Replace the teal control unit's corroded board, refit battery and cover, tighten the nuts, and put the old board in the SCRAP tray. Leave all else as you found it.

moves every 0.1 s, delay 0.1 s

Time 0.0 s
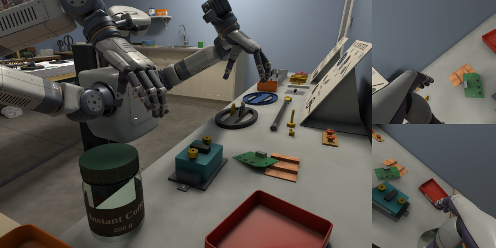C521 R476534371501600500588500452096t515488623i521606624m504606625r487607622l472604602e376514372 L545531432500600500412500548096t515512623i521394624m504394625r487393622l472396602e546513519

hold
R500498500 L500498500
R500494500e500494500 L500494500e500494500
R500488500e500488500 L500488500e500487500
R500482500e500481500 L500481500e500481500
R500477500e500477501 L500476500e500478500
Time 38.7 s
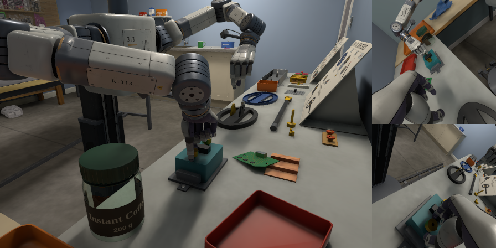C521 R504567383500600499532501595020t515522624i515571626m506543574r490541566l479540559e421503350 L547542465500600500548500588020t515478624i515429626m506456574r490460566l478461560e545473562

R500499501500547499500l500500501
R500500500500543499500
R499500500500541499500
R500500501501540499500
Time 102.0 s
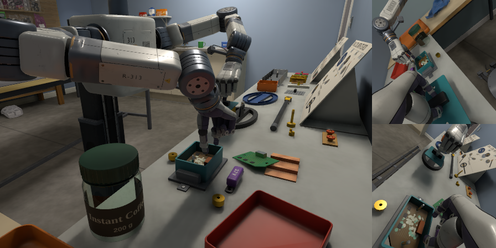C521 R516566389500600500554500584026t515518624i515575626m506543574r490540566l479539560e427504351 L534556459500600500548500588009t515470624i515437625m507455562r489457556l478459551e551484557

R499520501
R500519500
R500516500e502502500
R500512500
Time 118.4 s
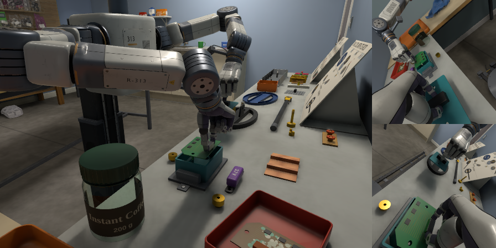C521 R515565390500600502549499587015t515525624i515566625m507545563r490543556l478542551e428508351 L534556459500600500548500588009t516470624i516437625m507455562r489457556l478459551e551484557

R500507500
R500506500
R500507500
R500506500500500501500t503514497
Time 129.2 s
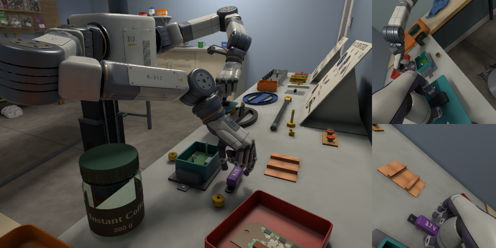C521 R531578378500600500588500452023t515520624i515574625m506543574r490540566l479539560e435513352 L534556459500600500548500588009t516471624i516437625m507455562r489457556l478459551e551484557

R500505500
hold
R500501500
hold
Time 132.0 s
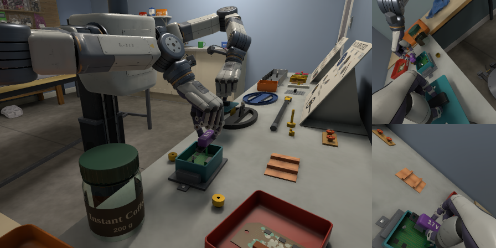C521 R512559391500600500588500453009t515531624i515566625m506544564r490542557l478541551e424506350 L534556459500600500548500588009t515470624i516437625m507455562r489457556l478459551e551484557

R497507503
R499505501
hold
hold
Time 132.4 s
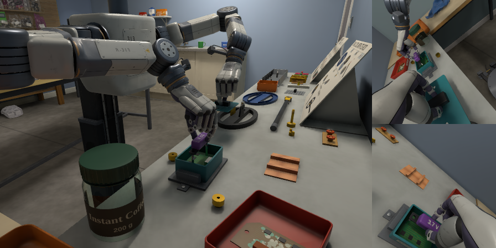C521 R510562393500600500588500453010t515531624i515566625m506545563r490543556l478542551e423507350 L534556459500600500548500588009t515470624i516437625m507455562r489457556l478459551e551484557

hold
hold
R500501501500501499500
R499502502
R499504502
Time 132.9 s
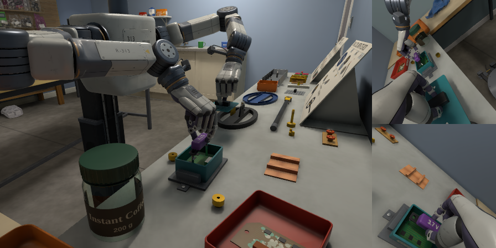C521 R510562393501600500588500452010t515531624i515566625m506545563r490543556l478542551e423507350 L534556459500600500548500588009t515470624i516437625m507455562r489457556l478459551e551484557

R499505501
R500506500
R500506500
R500506500
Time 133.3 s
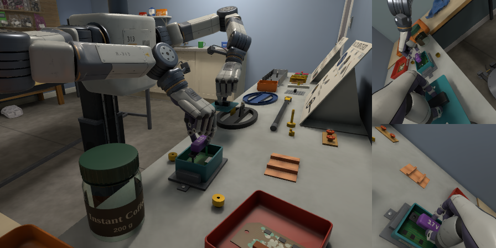C521 R509564393501600500588500452010t515531624i515566625m506545563r490543556l478542551e424508350 L534556459500600500548500588009t515470624i516437625m507455562r489457556l478459551e551484557

R500507500
R500507500e501500500
R500506500e501499500
R500505500
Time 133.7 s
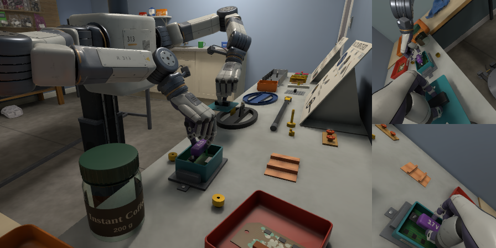C521 R509567393501600500588499452010t515531624i515566625m506545563r490543556l478542551e424509350 L534556459500600500548500588009t515470624i516437625m507455562r489457556l478459551e551484557

R500506500
R500507500 Lt503489497
R500506500
R500506500
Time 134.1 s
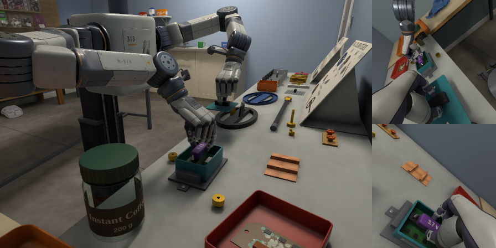C521 R509569393501600500588500452010t515531624i515566625m506545563r490543556l478542551e424510350 L534556459500600500548500588009t516470624i516437625m507455562r489457556l478459551e551484557

R500506500
R500506500
R500506500
R500506500 Lt500489497
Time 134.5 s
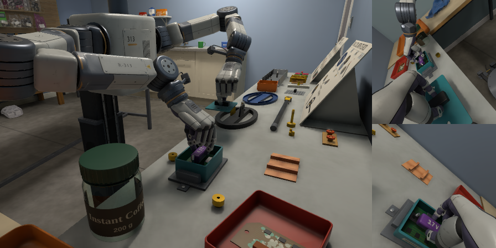C521 R509572393501600500588499452010t515531624i515566625m506545563r490543556l478542551e424511351 L534556459500600500548500588009t517470624i516437625m507455562r489457556l478459551e551484557

R500507500
R500506500
R500504500
R500500500
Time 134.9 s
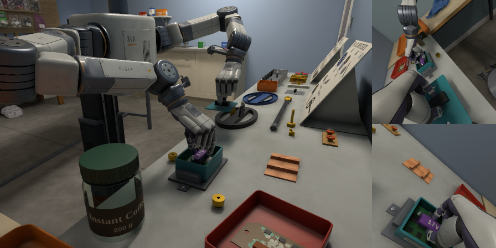C521 R509574393501600500588499452009t515531624i515566625m506545563r490543556l478542551e425512351 L534556459500600500548500588009t516470624i516437625m507455562r489457556l478459551e551484557

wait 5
Rt500510497
Rt500505499i501495499
Rt500499500i500501500
Rt500498500i500502500
Rt500496500i500504500
Rt500496500i500504500
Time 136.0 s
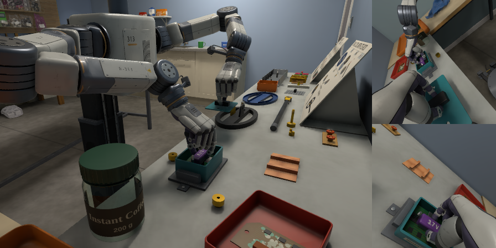C521 R509574393501600500588499452012t515529624i515568625m506545563r490543556l478542551e425512351 L534556459500600500548500588009t516470624i516437625m507455562r489457556l478459551e551484557

Rt500495500i500502500m500499502r500499501l500499501
Rt500496500m500499505r501497503l500500503
Rm500500506r500498506l500499504 Lt499489497
R500498500m500500506l501498506
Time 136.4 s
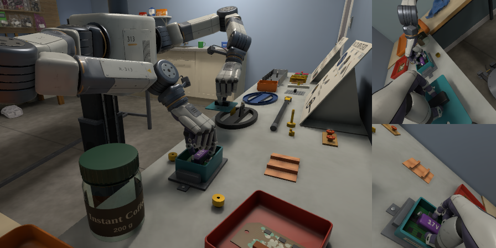C521 R509574393501600500588499452019t515524624i515571625m506544565r490541557l478542552e425512351 L534556459500600500548500588009t516470624i516437625m507455562r489457556l478459551e551484557

R500496500t500499500m500500502r500500503l501498503
R500490500m500500502r500500502l500500502 L499500496
R500485500m500500502r500500502l500500502 L497500490
R501480495500499500500r500500502 L493501479
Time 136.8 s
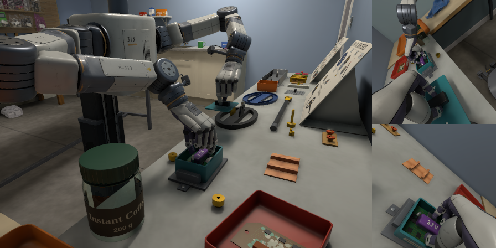C521 R509572393501600500588500452020t515523624i515571625m506544570r490540563l478540557e424512351 L534556459500600500548500588009t515470624i516437625m507455562r489457556l478459551e551484557

R502478487500498500500m500500502r500500502 L489502467
R505480474500495500500m500500502r500500502l501499501 L484502454500501499500
R509486461500492500500 L481503444
R511495449500490500500m500500502 L479503438499501499500
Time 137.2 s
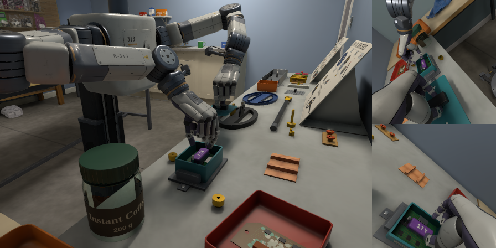C521 R510564389500600500589499455020t515523624i515571625m506544572r490540565l478539559e420508350 L530557448500600500548500588009t515470624i516437625m507455562r489457556l478459551e553481543

R513504442500489500500 L479503436
R514512439500488500500 L479503437499501499500
R514519439500487500500e493501500 L480503438t502490497
R513522442500488500500e501502500 L479503439499501499500
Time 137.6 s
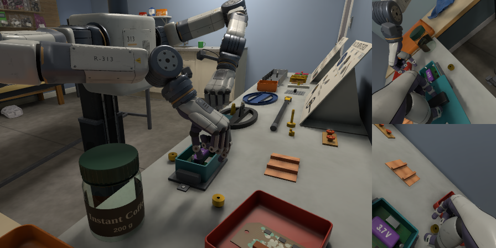C521 R515565368500600500595500468020t515523624i515571625m507544574r490540566l479539560e412508351 L521558424501600500549499587009t515470624i516437625m507455562r489457556l478459551e552480518

R511520448500489499500e505503500 L480503440499501500500
R508516461500492499500e506505500 L482505447
R506511474499494500500e505504500 L486507457
R504506487499497500500e504502500 L491509472499500499500
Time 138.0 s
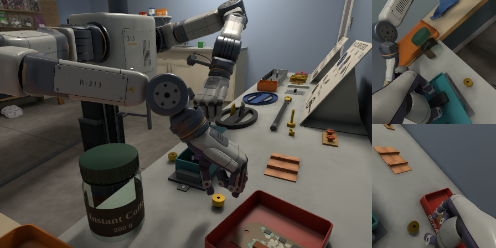C521 R518572347500600501598500482020t515523624i515571625m507544574r490540566l479539560e413509350 L512560401501600500551499586009t516470624i516437625m507455562r489457556l478459551e545484495

Re502500500 L496508485e495512487
L499507494e500512495
L499505498e502512499
L500503500
